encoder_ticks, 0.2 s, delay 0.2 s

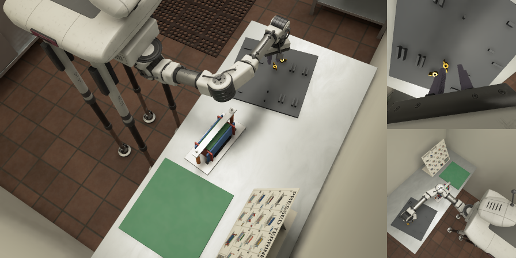R joints 6 104 -89 92 104 -90 -51, 651 352 99, 0 -1 -100, -68 -74 0, 29. Torso joints 626. Base. Camera 964 -615 1416, -30 33 -89, 85 53 -9
2120,3232,1031,3098,3228,1020,1463,29,626,0,0,2048

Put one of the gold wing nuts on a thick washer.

2068,3197,995,3054,3195,1049,1457,29,627,0,0,2048
